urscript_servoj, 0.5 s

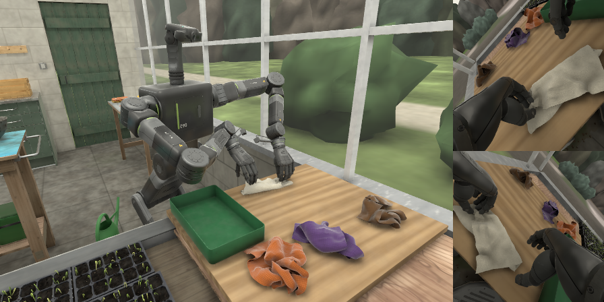R joints 66 -2 -94 115 -152 112 -74, 304 101 850, 0 -1 -100, 100 0 0, 74, tips 15 2 124, 21 91 126, 4 91 125, -13 92 122, -27 93 108. L joints -65 110 27 124 28 -22 60, 365 277 799, 0 -1 -100, -85 53 0, 8, tips 15 -34 124, 21 -59 125, 4 -55 125, -12 -56 122, -28 -57 109. Torso joints 282. Base. Camera 983 -700 1379, -66 66 -36, 72 69 -4
servoj([1.1459, -0.0303, -1.6423, 2.0067, -2.6458, 1.9606, -1.2906]) # right
rq_move(57) # right
set_thumb([0.015, 0.002, 0.124]) # right
set_index([0.021, 0.091, 0.126]) # right
set_middle([0.004, 0.091, 0.125]) # right
set_ring([-0.013, 0.092, 0.122]) # right
set_little([-0.027, 0.093, 0.108]) # right
servoj([-1.1392, 1.9135, 0.4725, 2.1670, 0.4920, -0.3894, 1.0467]) # left
rq_move(233) # left
set_thumb([0.015, -0.034, 0.124]) # left
set_index([0.021, -0.059, 0.125]) # left
set_middle([0.004, -0.055, 0.125]) # left
set_ring([-0.012, -0.056, 0.122]) # left
set_little([-0.028, -0.057, 0.109]) # left
set_torso([0.282])
set_base([0.000, 0.000, 0.0000])

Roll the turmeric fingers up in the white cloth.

set_little([-0.028, 0.092, 0.108]) # right
rq_move(254) # left
set_thumb([0.015, -0.043, 0.124]) # left
set_index([0.021, -0.051, 0.125]) # left
set_middle([0.004, -0.047, 0.126]) # left
set_ring([-0.012, -0.048, 0.122]) # left
set_little([-0.028, -0.049, 0.109]) # left
set_base([0.000, 0.000, -0.0002])
